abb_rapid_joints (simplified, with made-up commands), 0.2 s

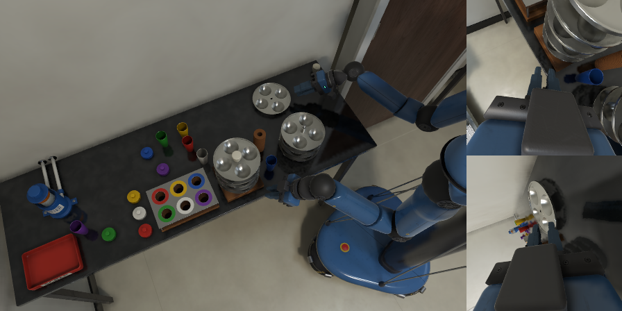R joints -9 14 89 40 -56 44, 648 -8 63, 60 63 -50, -34 -37 -87, 18. L joints 29 -11 136 0 -85 3, 425 404 99, 57 31 -76, 51 -86 4, 14. Torso joints 678. Base. Camera 212 750 1234, 32 -28 -90, -70 -71 -3
T_ROB_R: MoveAbsJ [-8.8,13.9,89.3,39.6,-56.4,44.0], v10, fine, tool0;
T_ROB_R: g_MoveTo 18.2;
T_ROB_L: MoveAbsJ [28.8,-11.0,135.9,0.3,-84.5,3.0], v10, fine, tool0;
T_ROB_L: g_MoveTo 14.3;
Set_torso [677.8];
Set_base [0.0,0.0,0.0];

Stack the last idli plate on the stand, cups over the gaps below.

T_ROB_R: MoveAbsJ [-8.9,14.0,87.7,40.2,-55.2,42.9], v40, fine, tool0;
Set_base [-0.1,0.0,0.0];
